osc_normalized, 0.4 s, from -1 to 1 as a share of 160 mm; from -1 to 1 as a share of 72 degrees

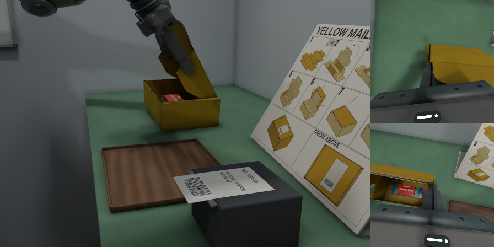R 617 -11 162, 54 -8 -84, -23 -97 -5, 2. L 674 188 179, 29 -5 -96, -5 -100 3, 2. Base. Camera 118 -777 290, 52 81 -29, 84 -54 -1

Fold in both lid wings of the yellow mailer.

[-0.067, 0.016, -0.101, -0.015, -0.131, 0.001, 1.00, -0.165, 0.027, -0.156, -0.035, -0.237, -0.003, 0.99, 0.000, 0.000, 0.000]
